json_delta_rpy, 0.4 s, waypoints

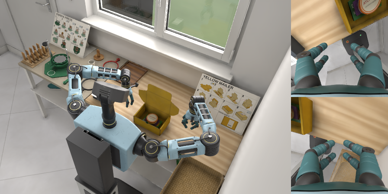R 477 -279 196, -3 5 -100, 29 -96 -5, 19, tips 19 -18 130, 19 17 130, -19 17 130, -19 -17 129. L 437 170 187, -4 -5 -100, -47 -88 6, 55, tips 18 34 131, 19 -37 131, -19 -38 131, -19 38 131. Base. Camera -536 -534 1492, 60 34 -72, 52 -85 3

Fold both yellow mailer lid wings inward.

{"right": {"position": {"x": 26.5, "y": 20.8, "z": -6.2}, "rotation": {"roll": 4.0, "pitch": 1.0, "yaw": 20.4}, "grip": 0.23, "thumb": {"thumb_x": 0.0, "thumb_y": -3.0, "thumb_z": 1.2}, "index": {"index_x": 0.0, "index_y": 3.8, "index_z": 1.7}, "middle": {"middle_x": 0.0, "middle_y": 4.1, "middle_z": 1.7}, "ring": {"ring_x": 0.0, "ring_y": -4.9, "ring_z": 1.7}}, "left": {"position": {"x": 43.2, "y": 27.5, "z": -3.2}, "rotation": {"roll": -3.3, "pitch": 1.3, "yaw": -18.7}, "grip": 0.27, "thumb": {"thumb_x": 0.0, "thumb_y": -12.4, "thumb_z": 0.0}, "index": {"index_x": 0.0, "index_y": 12.0, "index_z": 0.1}, "middle": {"middle_x": 0.0, "middle_y": 13.0, "middle_z": 0.1}, "ring": {"ring_x": 0.0, "ring_y": -12.1, "ring_z": 0.1}}, "base": {"forward": 0.1, "left": -0.1, "turn_left": 0.0}}
